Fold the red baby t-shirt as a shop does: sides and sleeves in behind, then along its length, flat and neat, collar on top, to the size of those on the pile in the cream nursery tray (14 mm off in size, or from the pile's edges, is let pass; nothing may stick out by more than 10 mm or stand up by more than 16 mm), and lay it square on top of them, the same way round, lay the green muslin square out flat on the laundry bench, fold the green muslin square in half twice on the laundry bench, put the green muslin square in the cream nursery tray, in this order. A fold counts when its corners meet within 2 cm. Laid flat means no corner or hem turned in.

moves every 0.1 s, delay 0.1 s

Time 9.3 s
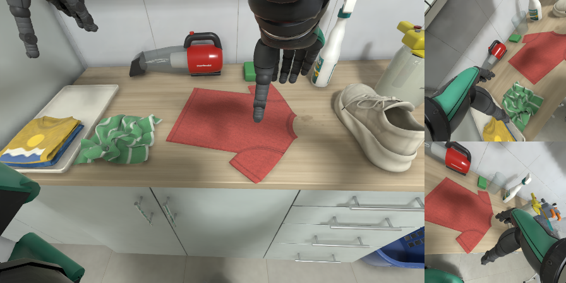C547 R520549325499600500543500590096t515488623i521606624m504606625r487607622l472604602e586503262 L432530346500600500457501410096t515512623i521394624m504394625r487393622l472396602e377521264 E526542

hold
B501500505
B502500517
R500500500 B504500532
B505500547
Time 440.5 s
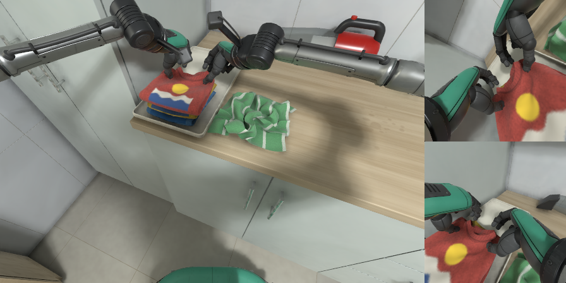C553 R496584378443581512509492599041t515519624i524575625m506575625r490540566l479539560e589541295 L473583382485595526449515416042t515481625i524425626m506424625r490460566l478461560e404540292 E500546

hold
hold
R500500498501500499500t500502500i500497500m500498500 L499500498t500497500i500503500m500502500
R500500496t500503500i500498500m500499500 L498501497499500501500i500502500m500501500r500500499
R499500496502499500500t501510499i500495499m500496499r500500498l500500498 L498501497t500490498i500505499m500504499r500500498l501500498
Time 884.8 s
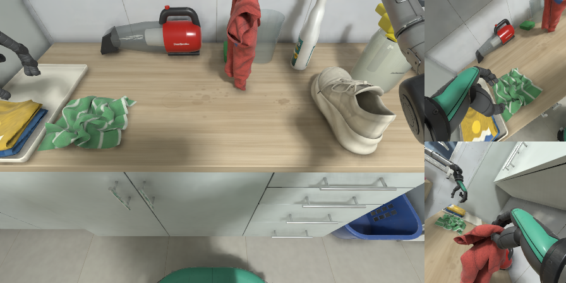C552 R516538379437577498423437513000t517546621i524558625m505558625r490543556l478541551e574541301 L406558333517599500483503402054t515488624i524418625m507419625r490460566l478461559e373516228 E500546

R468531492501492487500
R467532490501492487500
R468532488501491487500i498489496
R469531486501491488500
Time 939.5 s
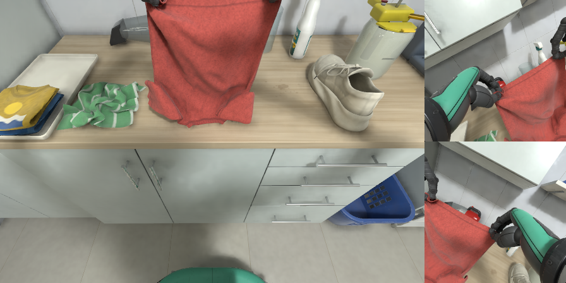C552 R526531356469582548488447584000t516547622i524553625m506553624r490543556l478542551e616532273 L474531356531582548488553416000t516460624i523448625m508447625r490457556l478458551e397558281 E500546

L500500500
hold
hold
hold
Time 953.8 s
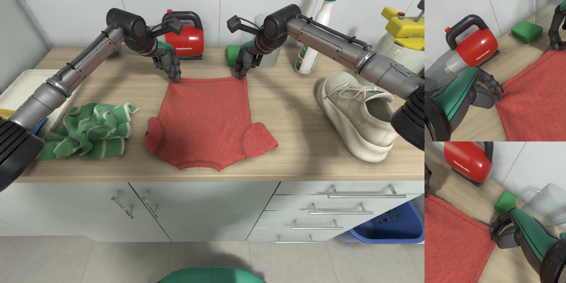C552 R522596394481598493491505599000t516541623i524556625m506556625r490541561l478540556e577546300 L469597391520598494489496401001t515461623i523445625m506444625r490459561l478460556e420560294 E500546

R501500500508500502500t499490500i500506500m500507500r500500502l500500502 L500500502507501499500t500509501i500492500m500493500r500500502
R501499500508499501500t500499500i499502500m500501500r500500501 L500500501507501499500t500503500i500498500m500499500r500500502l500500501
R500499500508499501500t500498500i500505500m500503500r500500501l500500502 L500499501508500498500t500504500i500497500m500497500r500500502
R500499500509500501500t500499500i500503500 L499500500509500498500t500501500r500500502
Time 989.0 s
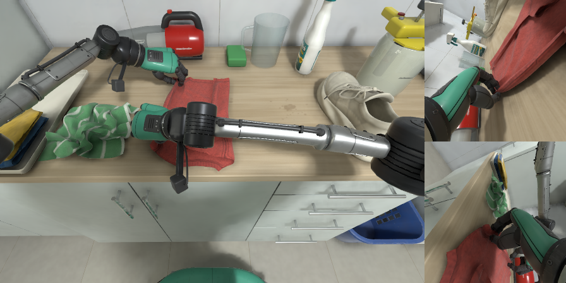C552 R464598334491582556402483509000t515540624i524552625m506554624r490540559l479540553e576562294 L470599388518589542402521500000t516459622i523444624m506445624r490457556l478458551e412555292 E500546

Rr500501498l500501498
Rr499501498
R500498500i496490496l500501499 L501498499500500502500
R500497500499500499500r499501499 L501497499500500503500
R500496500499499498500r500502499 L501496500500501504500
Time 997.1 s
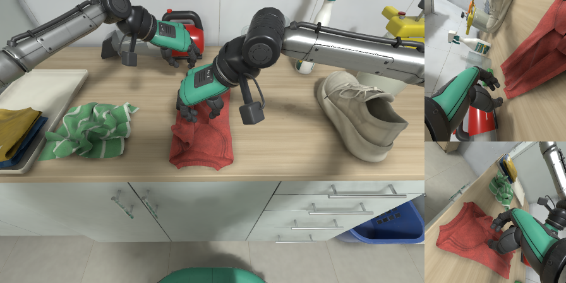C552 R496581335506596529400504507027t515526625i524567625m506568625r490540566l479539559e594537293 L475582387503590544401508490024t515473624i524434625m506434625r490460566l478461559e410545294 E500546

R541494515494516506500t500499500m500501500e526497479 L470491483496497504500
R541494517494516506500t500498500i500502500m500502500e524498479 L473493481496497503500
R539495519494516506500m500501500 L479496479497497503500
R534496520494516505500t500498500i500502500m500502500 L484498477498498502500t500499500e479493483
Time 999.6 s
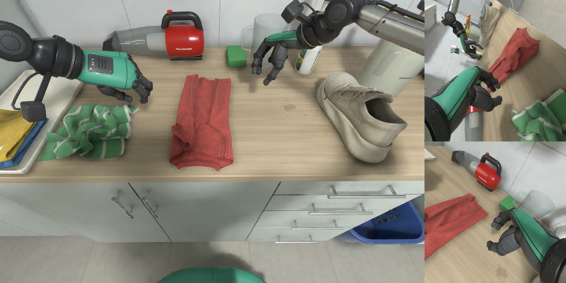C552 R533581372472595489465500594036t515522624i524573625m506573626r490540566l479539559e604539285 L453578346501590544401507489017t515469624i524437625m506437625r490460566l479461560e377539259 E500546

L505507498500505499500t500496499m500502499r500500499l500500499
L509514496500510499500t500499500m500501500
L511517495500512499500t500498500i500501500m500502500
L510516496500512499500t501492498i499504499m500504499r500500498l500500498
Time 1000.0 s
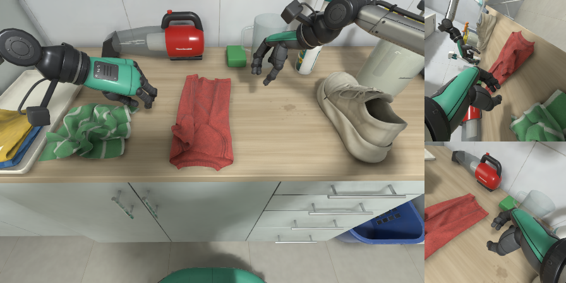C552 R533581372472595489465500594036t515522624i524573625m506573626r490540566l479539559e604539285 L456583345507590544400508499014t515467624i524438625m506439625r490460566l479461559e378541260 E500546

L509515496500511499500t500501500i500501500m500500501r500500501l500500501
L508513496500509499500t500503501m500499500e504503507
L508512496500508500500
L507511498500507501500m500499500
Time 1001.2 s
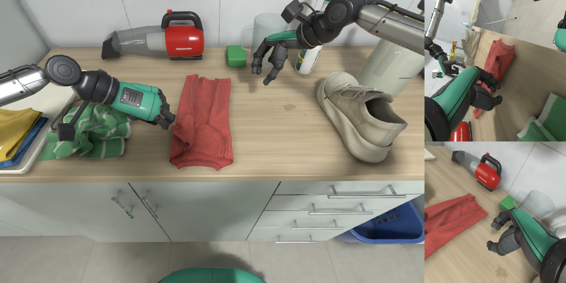C552 R533581372472595489465500594036t515522624i524573625m506573626r490540566l479539559e604539285 L465596342513590542402504521014t515468624i524439625m506439625r490460566l478461560e382546267 E500546

L512498497500501503500
L515498496500501503500t500501500i500498500
L515499496501500502500m500499500
L514499496501500502500t500502500i500498500m500498500
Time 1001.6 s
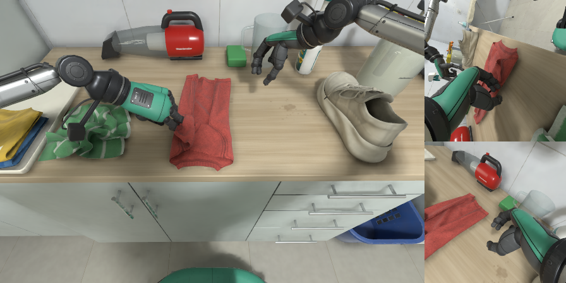C552 R533581372472595489465500594036t515522624i524573625m506573626r490540566l479539559e604539285 L470596341509590543402500522016t515469624i524438625m506438625r490460566l478461560e384546270 E500546

L513498497
L513498497500500499500t500502500i500498500m500498500
L513499497
L512500497t500503500i500497500m500497500
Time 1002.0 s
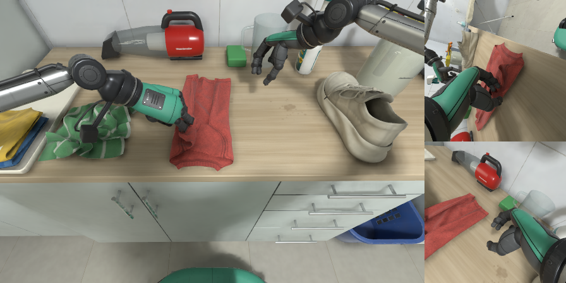C552 R533581372472595489465500594036t515522624i524573625m506573626r490540566l479539559e604539285 L476595340509590543402499522020t515471624i524436625m506436625r490460566l478461560e386547273 E500546

L510499497500501499500
L509499497i500497500
L507501498499500496500t500503500i500497500m500497500
L506502498498500492500e499502498
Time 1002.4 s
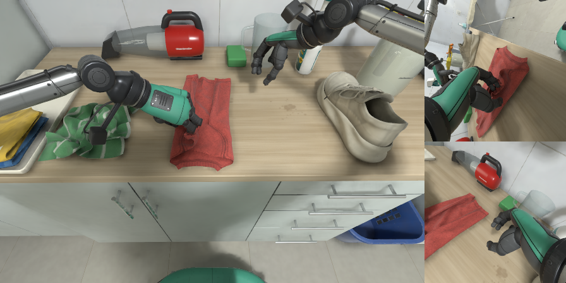C552 R533581372472595489465500594036t515522624i524573625m506573626r490540566l479539559e604539285 L480595339511590543403501523025t515473624i524433625m506433625r490460566l478461560e387547274 E500546

L504503498497501489500t500504500i500496500m500496500
L503503499497501487500m500498500
L503504499498500490500t500506500i500494500m500495500
L504503499499500495500t500503500i500498500m500498500
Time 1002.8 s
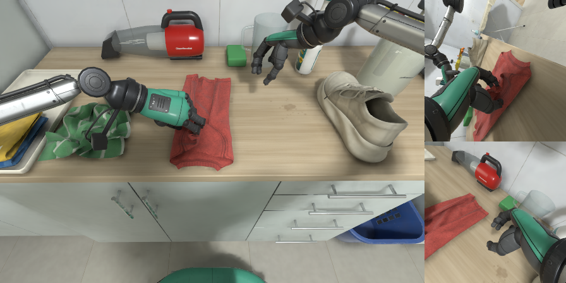C552 R533580372472595489465500594036t515522624i524573625m506573626r490540566l479539559e604539285 L483596338526588539404518523033t515477624i524429625m506429625r490460566l478461560e386550272 E500546

L505502499500500499500t500507500i500493500m500493500
L506501499501500503500t500502500i500498500m500498500
L506500498501500504500t500507500i500493500m500493500
L506500498501500504500t501503500i500499500m500498500
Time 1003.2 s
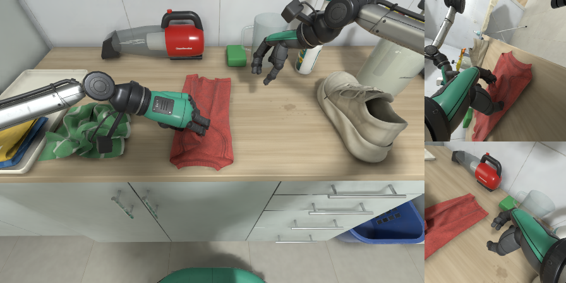C552 R533580372472595489465500594036t515522624i524573625m506573626r490540566l479539559e604539285 L485597338526588539404517523043t514482624i524424625m506424625r490460566l478461560e387551273 E500546

L506500499501499504500t501507500i500493500m500493500
L506500498501499504500t501502500i500499500m500499500
L506500498501500503500t500506500i500493500m500494500
L505500498500500502500t500502500i500498500m500498500
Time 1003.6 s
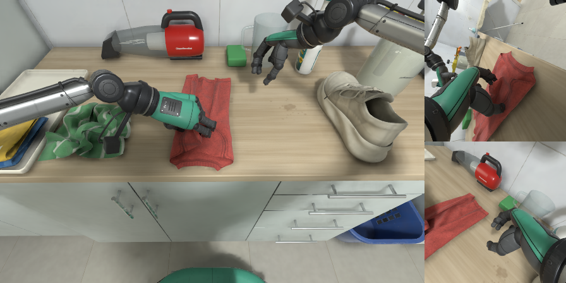C552 R533580372472595489465500594036t515522624i524573625m506573626r490540566l479539559e604539285 L487597337520589541403512522054t515488624i524419625m507419625r490460566l478461560e389550275 E500546

L505500499500500502500t500507500i500493500m500493500
L506500499501500502500t500501500i500499500m500498500
L506500498501500502500t500506500i500494500m500493500
L505500498t500510500i500490500m500490500
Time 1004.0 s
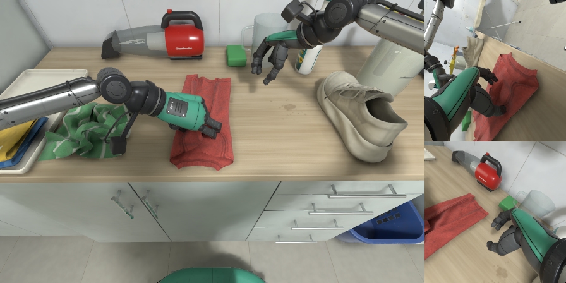C552 R533580372472595489465500594036t515522624i524573625m506573626r490540566l479539559e604539285 L490598337517589541403508522064t515493624i524414625m507414625r490460566l478461560e390550277 E500546

L504499499t500515500i500485500m500485500
Lt500513500i500491501m500488500
L500500500i500495500
Li500498500
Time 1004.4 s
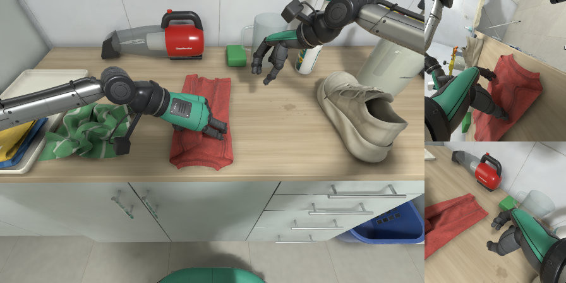C552 R533580372472595489465500594036t515522624i524573625m506573626r490540566l479539559e604539285 L491598336517589541403508523094t515508624i524399626m507398626r490460566l478461560e391550278 E500546

hold
Lt500501500
L500500499500500501500
hold
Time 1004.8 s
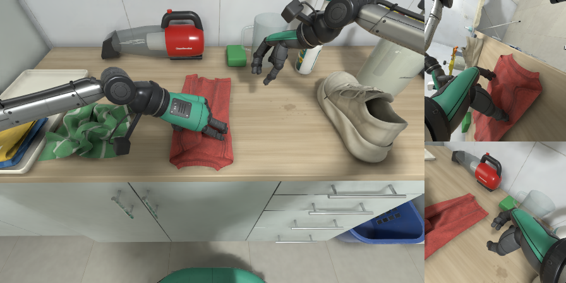C552 R533580372472595489465500594036t515522624i524573625m506573626r490540566l479539559e604539285 L491598336517589541403508522096t515510624i524397625m507397626r490460566l478461560e391550278 E500546

L500501500500500502500
L500501500501500502500
L501501499501500502500
L500501498
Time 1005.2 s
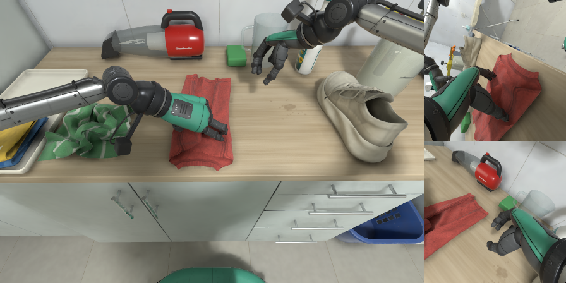C552 R533580372472595489465500594036t515522624i524573625m506573626r490540566l479539559e604539285 L491598336514590542403505523096t515509624i524397625m507397626r490460566l478461560e392550279 E500546

L500500496
L500500495500499500500
L500500495500498500500
L500500495
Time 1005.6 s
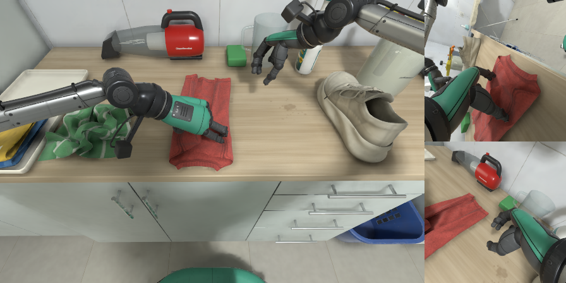C552 R533580372472595489465500594036t515522624i524573625m506573626r490540566l479539559e604539285 L491598335513590543402504522096t514509624i524397625m507397626r490460566l478461560e391550278 E500546

L501500495500499500500
L501500495
L500499496500499500500
L500499496
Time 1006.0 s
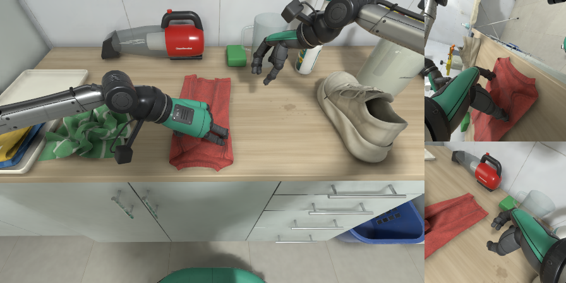C552 R533580372472595489465500594036t515522624i524573625m506573626r490540566l479539559e604539285 L491598333512590543402504520096t514509624i524397625m507397626r490460566l478461560e391549278 E500546

L500500495500499500500
L500500495
L500500496500499500500
L500500497
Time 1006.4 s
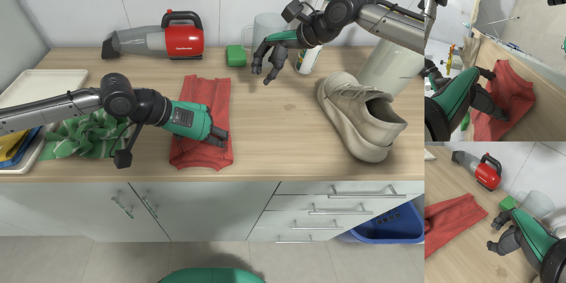C552 R533580372472595489465500594036t515522624i524573625m506573626r490540566l479539559e604539285 L491598331512590543402504519096t514509624i524397625m507397626r490460566l478461560e390549277 E500546

Le500496501
hold
hold
hold
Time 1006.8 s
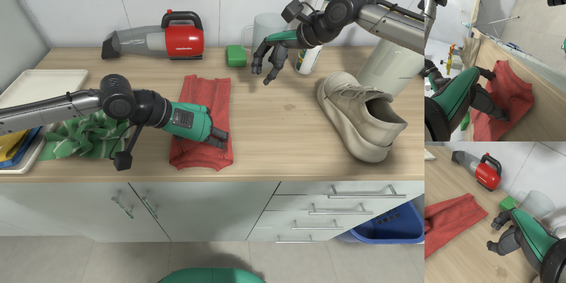C552 R533580372472595489465500594036t515522624i524573625m506573626r490540566l479539559e604539285 L491599331511590543402504518096t514509624i524397625m507397626r490460566l478461560e389548277 E500546

R499500501500501501500t500499500 L500496500
R498500502t500498500i500501500m500501500 L500493500
R498500502500501501500 L500492500
R497500503500502501500 L500491500
R497500503500502501500 L500490500
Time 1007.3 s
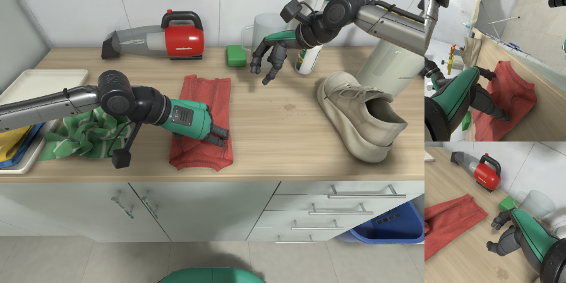C552 R532581373470595490466500594038t515520624i524573625m506573626r490540566l479539559e604539285 L491596331512590543402504518096t515509624i524397625m507397626r490460566l478461560e389548277 E500546

R496500503499502501500t500499500i500501500m500501500 L500490500
R496500503499503502500 L500490500499499500500
R496500504500503502500t500499500i500501500m500501500 L500491500499498500500t500497501i500502500m500502500
R496500504500503501500i500501500 L499491502497494500500t500495501i500501500m500501500r500500499l501500499
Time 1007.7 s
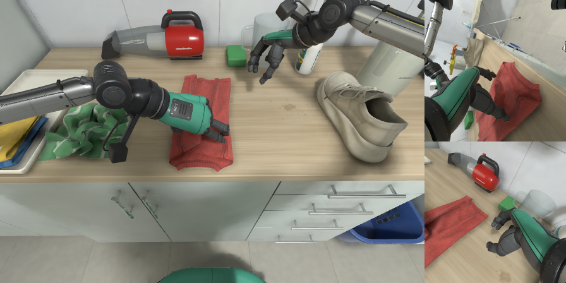C552 R530581374468594490470500595039t515520624i524574625m506574626r490540566l479539559e603539286 L491592331511590543402504518096t515509624i524397625m507397626r490460566l478461560e389546277 E500546

R496500504500502501500t500498500i500501500m500501500 L496491505494489500500t500489502i500504501m500504500r500500497l501500498
R496500505500502502500i500501500 L493490510492486499500t500497500i500503500m500504500r499500500l501500500
R495501505500503502500i500501500m500502500 L490490514492486499500t500498500m500503500r499500500l500501500
R495500504500503501500i500501500 L486490518492486499500t500503499i500499499r500500501l500500501
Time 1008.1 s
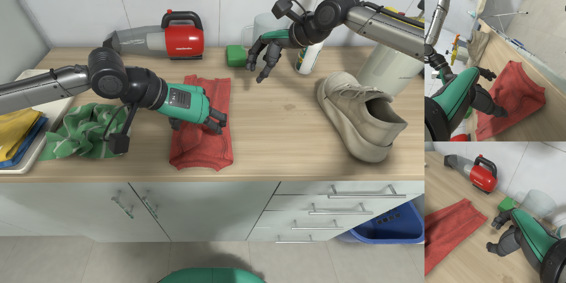C552 R529581376465593491473500596042t514518624i524575626m507575626r490540566l479539559e601540288 L489588333506593537400506503085t515501626i524401626m507401625r490460565l479461559e389545278 E500546

R496500504499503501500t501499500i500501500 L483491521492485499500t500498500i500503500m500505500
R496500504500503502500i500501500 L482491524492485499500i500504500
R496501504500503502500t500498500i500501500m500501500 L481492526492485500500t500497500i500505500
R496501504500503501500t500499500i500501500 L481492527492484499500i500504500m500505500
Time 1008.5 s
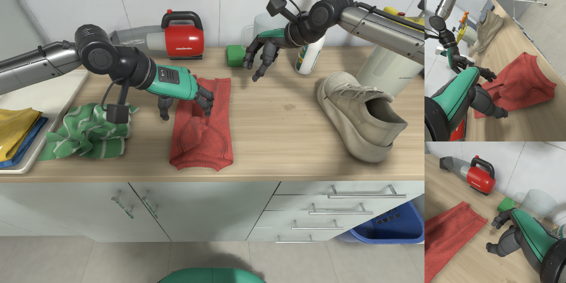C552 R527581378463592492478500598044t515517624i524576626m507577626r490540566l479539559e600540289 L482584341501597525402507480081t515501625i524405626m507405625r490460566l479461560e389543278 E500546

R496500504500503501500t500499500i500501500 L481493527492484499500t500496500i500504500m500505500e504493506
R496500504500502501500i500501500 L482494527492484499500t500493500i500504500m500505500e506492508
R496500504499502501500t500499500i500501500m500501500 L485495526492484499500t500495500i500504500m500505500
R497500503499502502500 L489497523492484499500t500493500i500504500m500505500
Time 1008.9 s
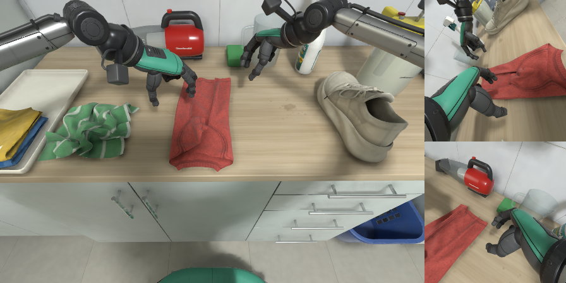C552 R525581380461592493482499598046t515516624i524577626m507578626r490540566l479539559e598540290 L474581353499599512410504456071t515497625i524410626m507411625r490460566l479461560e391540281 E500546

R497500502500502502500t500499500i500501500 L493498520492484497500t500498500i500504500m500505500
R498500502500502501500t500499500 L495499518494484495500i500504500
R498500502 L495499517495484493500t500499500i500504500m500502500
R498500501500501500500 L495500516496485492500i500503500
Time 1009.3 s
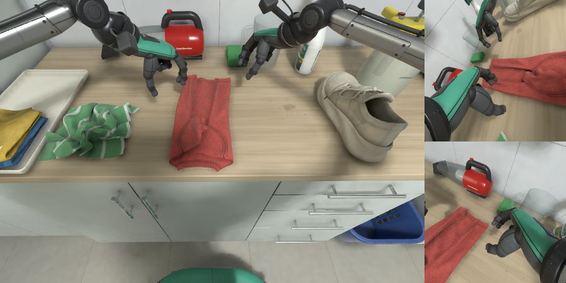C552 R523582381459591494485500599048t515515624i524578625m507578626r490540566l479539559e597541291 L470581361502600500423502436061t515492625i524415626m506417626r490460566l479461560e394540284 E500546

R499500500 L496500516496485492500i500503500m500502500
L497501515495485493500t500498500m500501500
L498500515496485493500i500502500m500502500
L499500514496485493500t500498500
